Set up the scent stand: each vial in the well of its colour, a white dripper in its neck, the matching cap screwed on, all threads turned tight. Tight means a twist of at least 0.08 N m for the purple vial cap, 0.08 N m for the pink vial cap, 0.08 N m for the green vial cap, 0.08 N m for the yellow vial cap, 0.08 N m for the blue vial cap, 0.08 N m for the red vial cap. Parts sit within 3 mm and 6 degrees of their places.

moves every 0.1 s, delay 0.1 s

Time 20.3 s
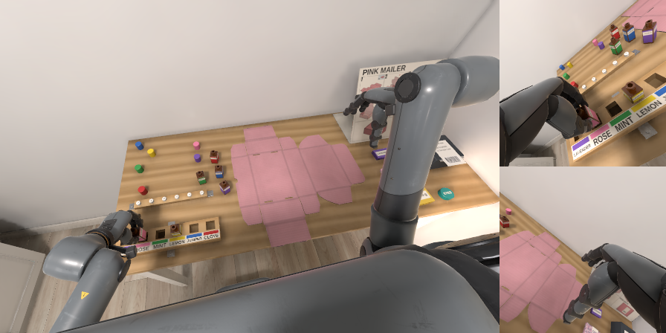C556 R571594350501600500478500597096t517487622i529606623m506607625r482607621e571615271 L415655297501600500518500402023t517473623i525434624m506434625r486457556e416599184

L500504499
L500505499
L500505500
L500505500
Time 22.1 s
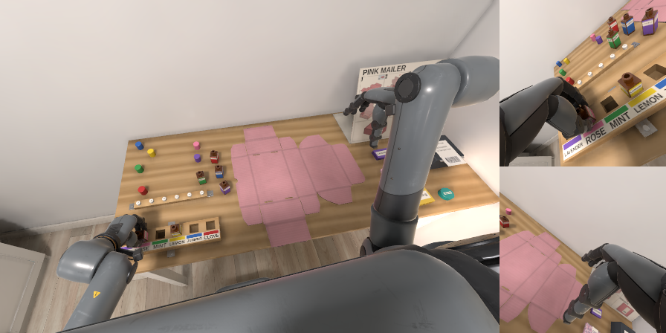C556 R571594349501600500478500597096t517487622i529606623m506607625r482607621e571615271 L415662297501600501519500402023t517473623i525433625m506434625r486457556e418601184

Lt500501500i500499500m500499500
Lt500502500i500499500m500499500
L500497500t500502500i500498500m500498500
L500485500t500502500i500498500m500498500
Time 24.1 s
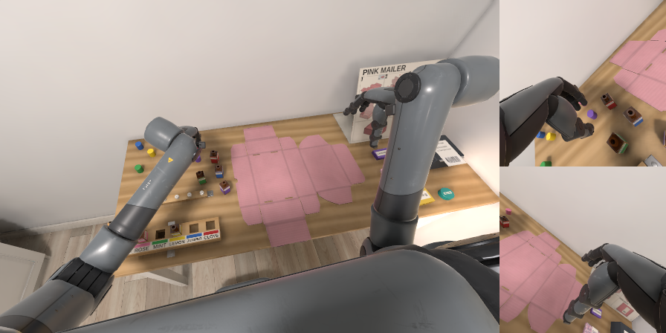C556 R571594349501600500478500597096t517487622i529606623m506607625r482607621e571615271 L452644368501600499497499400038t517480624i526426625m506426625r487460566e420609258

L514523526
L506514512501501499500
L501506503
hold
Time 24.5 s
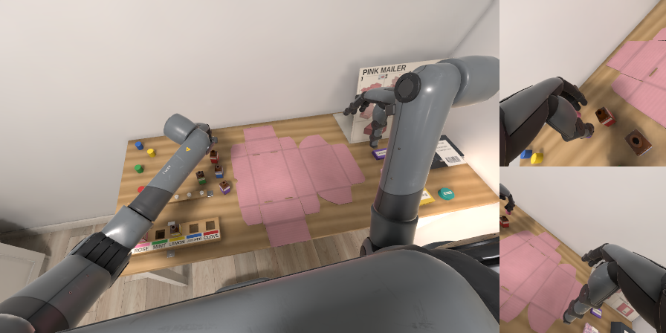C556 R571594349501600500478500597096t517487622i529606623m506607625r482607621e571615271 L457651377501600499495499400038t517480624i526426625m506426625r487460566e427606268

L499501498
hold
L501501500
L505506500
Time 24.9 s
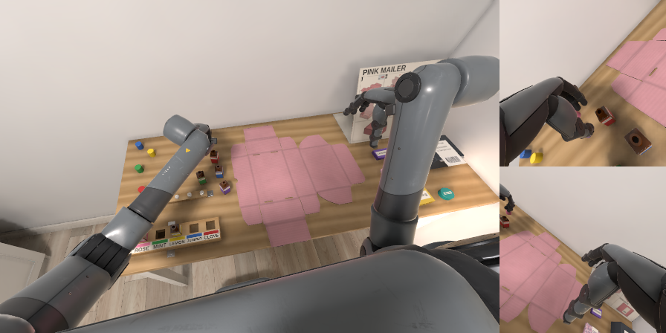C556 R571594349501600500478500597096t517487622i529606623m506607625r482607621e571615271 L457652377501600499495500400038t517480624i526426625m506426625r487460566e427606268

L510512499
L514518498e503500502
L514521498t500497500i500502500m500503500e500497503
L509520500t500495500i500504500m500505500e500498503
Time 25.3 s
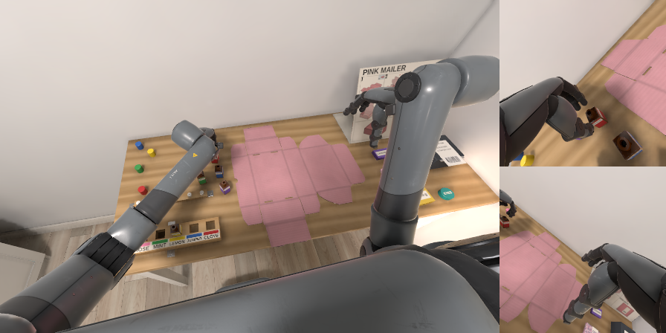C556 R571594349501600500478500597096t517487622i529606623m506607625r482607621e571615271 L462658377501600499495499400038t517480624i526426625m506426625r487460566e429606268

L505517500501499500500i500504500m500505500e500498503
L502510500t500496500i500504500m500506500e499499501
L500503500500500500500t500496500i500504500m500506500
Lt500496500i500504500m500506500
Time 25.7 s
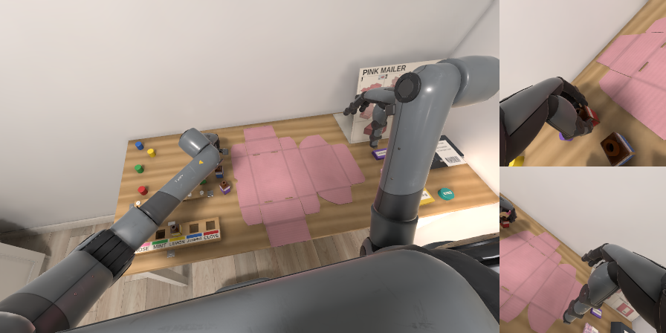C556 R571594349501600500478500597096t517487622i529606623m506607625r482607621e571615271 L464664377501600500496500400028t517475624i526430624m506432625r487460566e429605269

Lt500501500i500504500m500500499
Li500502500m500499499
Lt500493498m500504498
Lt501486497i500504499m500508498r500500497
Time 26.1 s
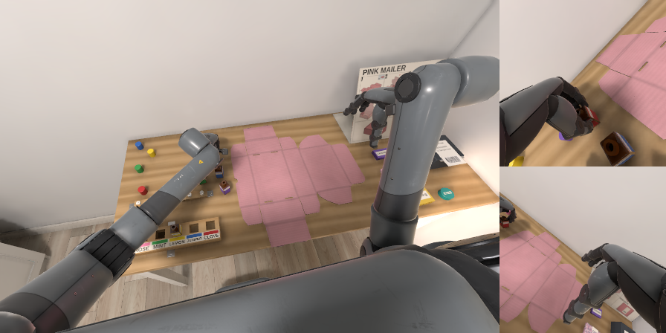C556 R571594349501600500478500597096t517487622i529606623m506607625r482607621e571615271 L464664377501600500495500400027t517476624i525433625m506433624r487460566e429605270

Lt502482495i500506498m500510497
L500497499t502484496r500500497
L500487499i499507498r500500497
L500475498r500500497
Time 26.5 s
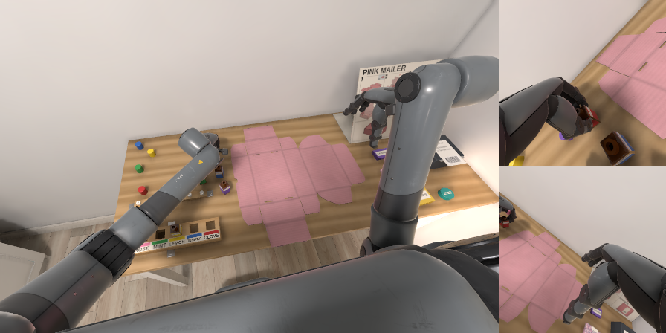C556 R571594349501600500478500597096t517487622i529606623m506607625r482607621e571615271 L464663376501600500495500400023t517473623i525433624m506435624r487460563e428605269

L501463489500499500500
L501458476500498500500r500500497
L501463460500496500500
L502474448499495500500e485513465
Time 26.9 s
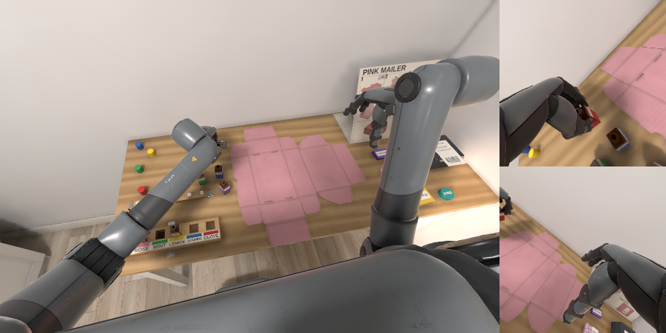C556 R571594349501600500478500597096t517487622i529606623m506607625r482607621e571615271 L464647370501600501497501400023t517474623i525434624m506435624r487460560e424606265

L503485441499494500500r500499498
L503491439499494500500
L503495438499494500500
L503499438499494500500t501484496r500499499
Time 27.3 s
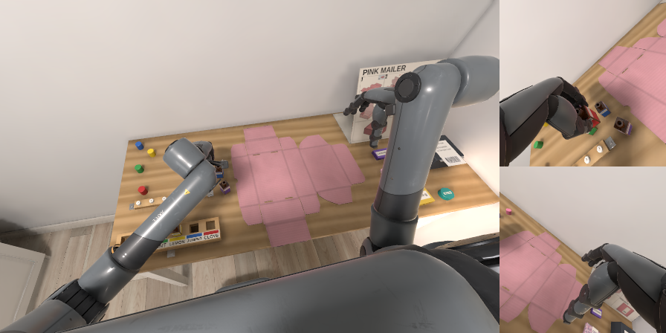C556 R571594350501600500478500597096t517487622i529606623m506607625r482607621e571615271 L466641345501600500506500400023t517474623i525434624m506435624r487459558e419612248

L503504438498494500500e495505450
L503508438498494500500e494501449
L503516442499495500500e494497448
L503524448499496500500
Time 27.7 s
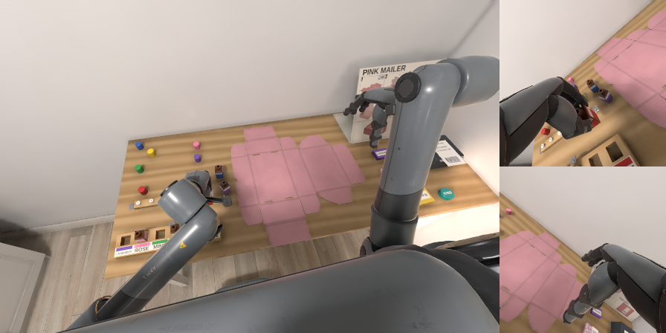C556 R571594350501600500478500597096t517487622i529606623m506607625r482607621e571615271 L467643319502600500515499401023t517474623i525434624m506435624r487458557e417615227

L502529467
L501529487
L500519498
hold
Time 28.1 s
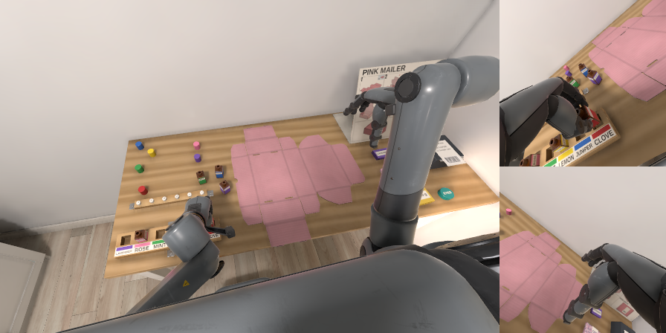C556 R571594350501600500478500597096t517487622i529606623m506607625r482607621e571615271 L467654307501600499518499402023t517474623i525434624m506435624r487458557e416613212

hold
L500500499
hold
L500502500500501501500
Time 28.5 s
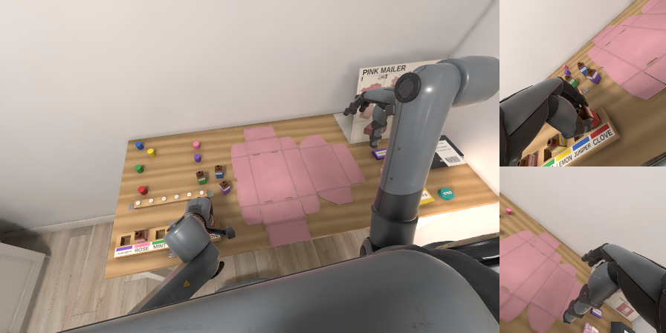C556 R571594350501600500478500597096t517487622i529606623m506607625r482607621e571615271 L467655307501600499517499402023t517474623i525434624m506435624r487458557e416613212

L501503500
L500504500500501501500
L500505500
L500506499
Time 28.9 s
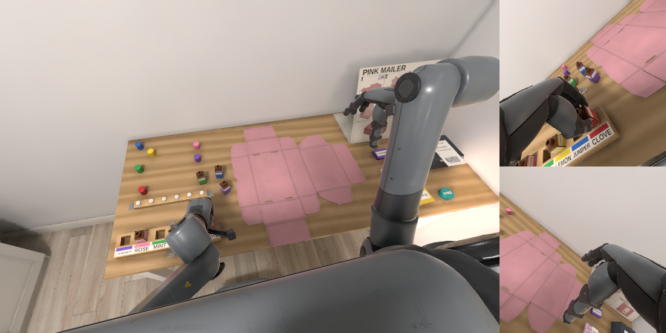C556 R571594349501600500478500597096t517487622i529606623m506607625r482607621e571615271 L467657307500600499516499401023t517474623i525434624m506435624r487458557e416613212

L500505499
L500506499
L500499500
L500496500
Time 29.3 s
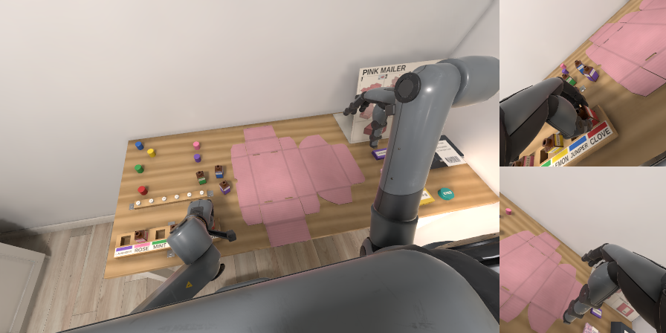C556 R571594349501600500478500597096t517487622i529606623m506607625r482607621e571615271 L467659307500600499516499401023t517473623i525434624m506435624r487458557e416613211

hold
hold
hold
hold
L500495499
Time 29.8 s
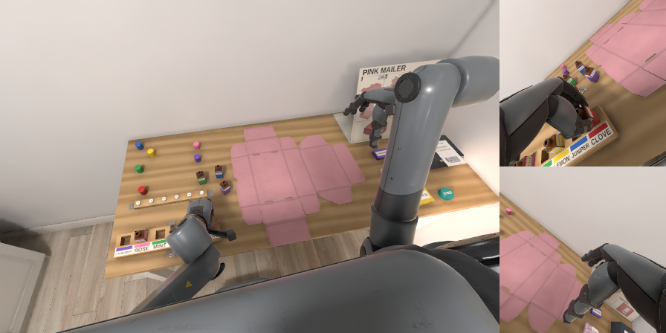C556 R571594349501600500478500597096t517487622i529606623m506607625r482607621e571615271 L467658307500600499516499401023t517474623i525434624m506435624r487458557e416613211

L500491499
L500493499
hold
hold
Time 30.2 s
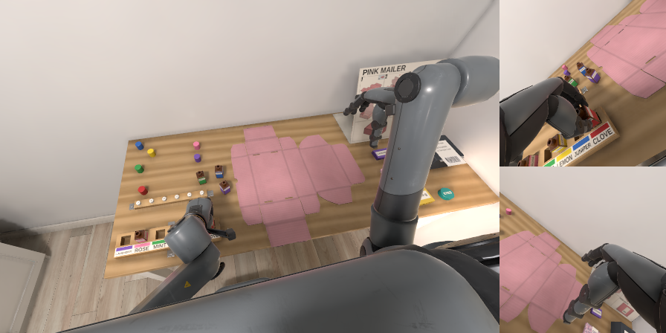C556 R571594349501600500478500597096t517487622i529606623m506607625r482607621e571615271 L467655307500600499516499401023t517474623i525434624m506435624r487458557e416613211

hold
L500500500501500500500
L500502501502501501500
L500504500502501502500
L500505500
L500505500
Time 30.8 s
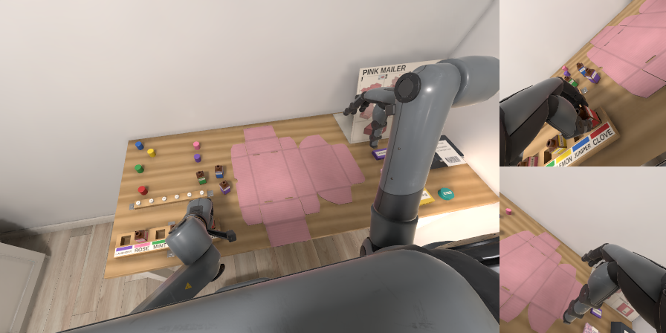C556 R571594350501600500478500597096t517487622i529606623m506607625r482607621e571615271 L467656307499600501515501401023t517474623i525434624m506435624r487458557e416613211

L500505500
L500505500
L500506499
L500506499
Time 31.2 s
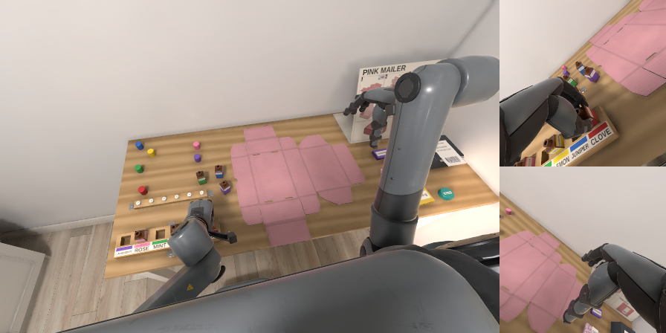C556 R571594349501600500478500597096t517487622i529606623m506607625r482607621e571615271 L467658307498600501515501401023t517474623i525434624m506435624r487458557e416613211

L500505500
L500505500
L500505500
L500505500
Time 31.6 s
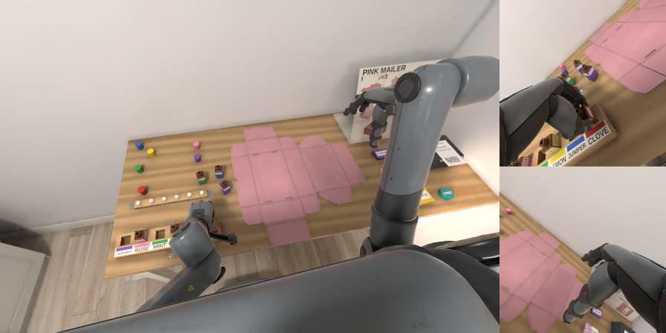C556 R571594349501600500478500597096t517487622i529606623m506607625r482607621e571615271 L468661307498600501515501401023t517474623i525434624m506435624r487458557e417613211

L500503500
L500502500
hold
hold
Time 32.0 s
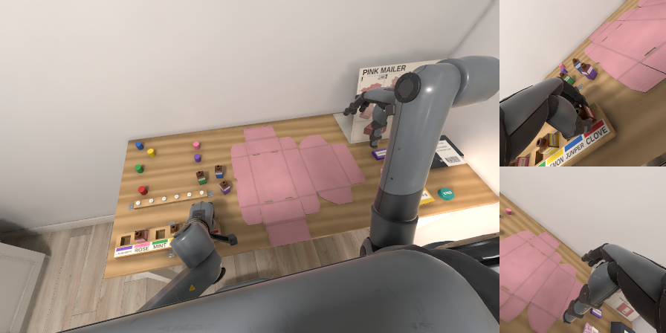C556 R571594349501600500478500597096t517487622i529606623m506607625r482607621e571615271 L468662307498600501515501401023t517474623i525434624m506435624r487458557e417613211

Lt501491498i500504499m500506498
Lt500498500i500501500m500501500
L500500500500499500500t500501500i500499500m500499500
L500499500t500501500i500498500m500498500
L500491499500500500500t500502500i500498500m500498500
L500479500500502500500t500502500i500497500m500498500
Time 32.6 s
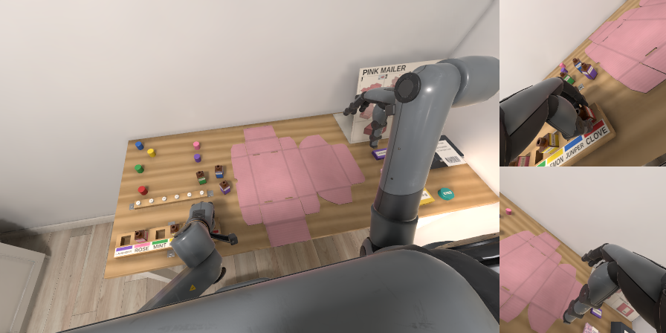C556 R571594349501600500478500597096t517487622i529606623m506607625r482607621e571615271 L468662307498600501516501401027t517475624i525432625m506433625r487458557e417613211

L500463504500506500500t500505500i501495500m500494500r500501503e490497509
L501453511500512500500r500501505e484497520
L504458528499523500500r500501505
L506470545499534500500r500501506
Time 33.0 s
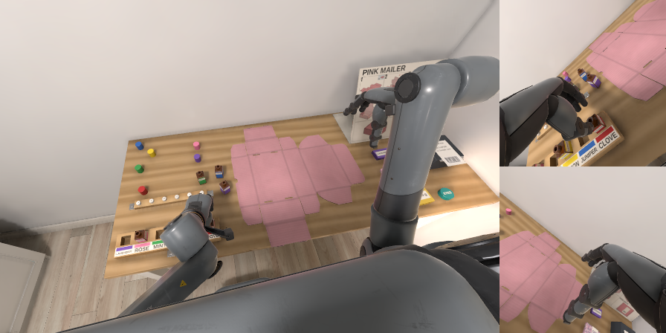C556 R571594350501600500478500597096t517487622i529606623m506607625r482607621e571615271 L468648309499600502507502400035t517479624i526427625m506428625r487459559e413612215

L507484554499539499500r500501505
L507497556499540499500
L507511555499539499500r500500502
L506521552499536499500
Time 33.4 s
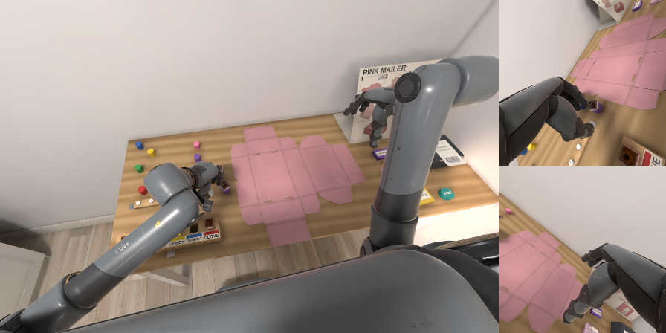C556 R571594349501600500478500597096t517487622i529606623m506607625r482607621e571615271 L471641329499600500454500411038t517481624i526426624m506426625r487460566e403606240

L503526539500527499500
L502525524501517499500
L501516511501508499500
hold
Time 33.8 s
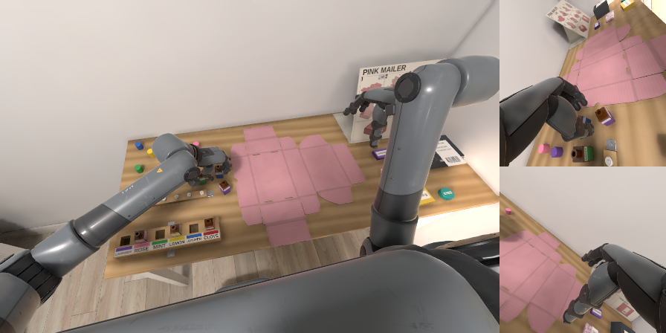C556 R571594349501600500478500597096t517487622i529606623m506607625r482607621e571615270 L473650346500600500422499437038t517481624i526426624m506426625r487460566e402598259

hold
hold
hold
hold
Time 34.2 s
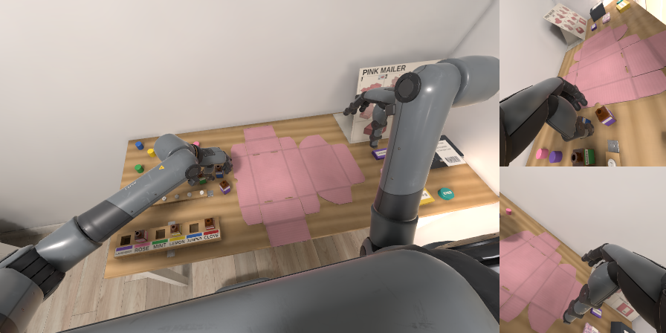C556 R571594350501600500478500597096t517487622i529606623m506607625r482607621e571615271 L473652347500600500421500439038t517481624i526426624m506426625r487460566e403598260

L500501500
L500501500
hold
hold
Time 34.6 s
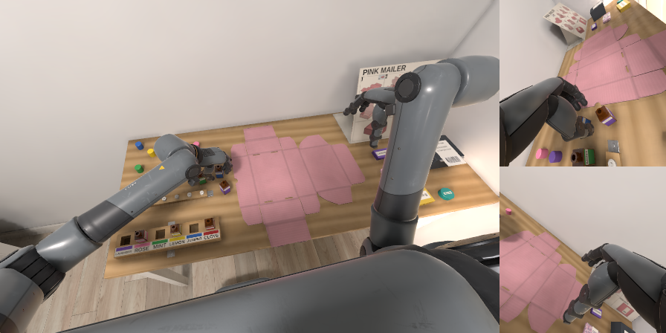C556 R571594350501600500478500597096t517487622i529606623m506607625r482607621e571615271 L473652347500600500421500439038t517481624i526426624m506426625r487460566e403598260

L503506496
L507513491
L509519488
L509521489t500497500i500502500m500503500
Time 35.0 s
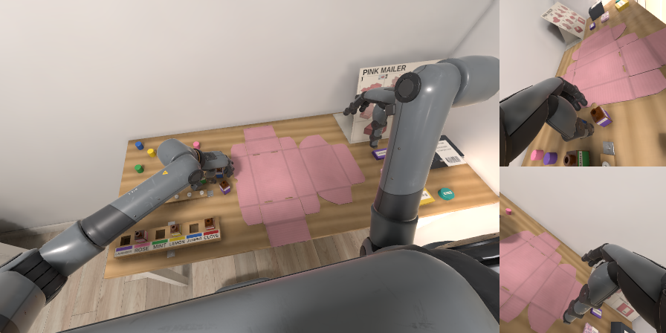C556 R571594349501600500478500597096t517487622i529606623m506607625r482607621e571615271 L475656345500600500421500439038t517481624i526426624m506426625r487460566e403599259

L506520492t500495500i500504500m500506500
L503517495499499500500t500495500i500504500
L501510498t500495500i500504500m500506500
L500503500500500500500t500496500i500504500m500506500
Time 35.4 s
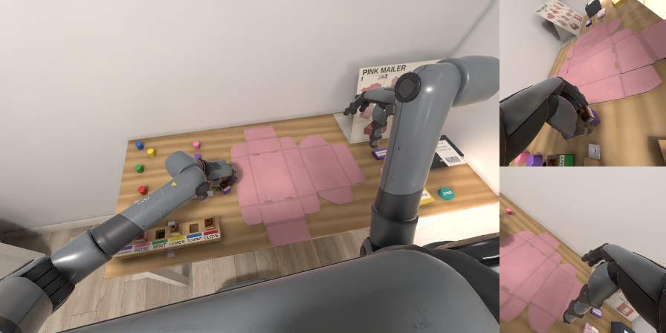C556 R571594349501600500478500597096t517487622i529606623m506607625r482607621e571615271 L477664342500600499422500438029t517476624i526430624m506432625r487460566e406602256

L500500500t500496500i500504500m500506500
Lt500501500i500505500m500500499
Lt500496499i500501500m500503499
Lt501490498i500503499m500505498r500500498
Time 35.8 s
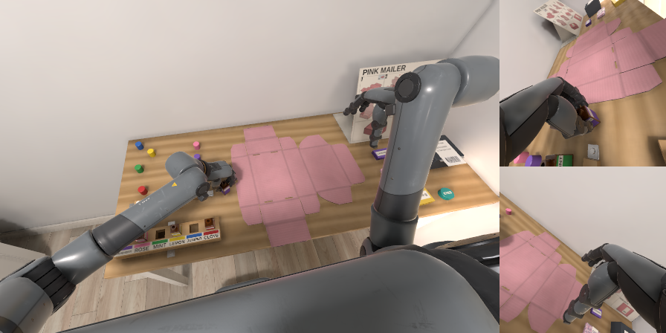C556 R571594350501600500478500597096t517487622i529606623m506607625r482607621e571615271 L477664342500600500421500438026t517476624i525434625m506434625r487460566e406603256

Lt502483496i500504498m500508497r500500497
Lt502483496i500506498m500508497
L500498500t501483496i499507499m500509497r500500497
L500489500t501484496i499507499r500500497
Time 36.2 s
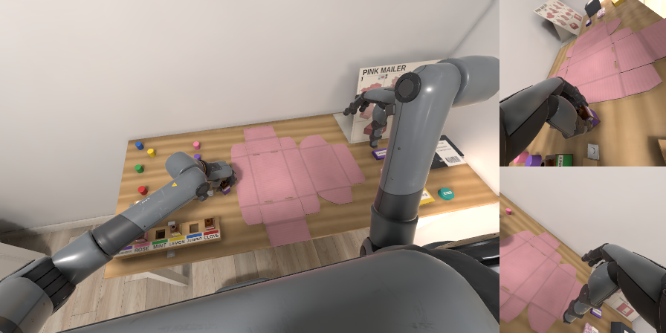C556 R571594349501600500478500597096t517487622i529606623m506607625r482607621e571615271 L477664342500600500421500438023t517474624i525433624m506435625r487460564e406603256

L499477499
L493464496500497500500r500500497
L485457491500493500500
L471461482500489500500
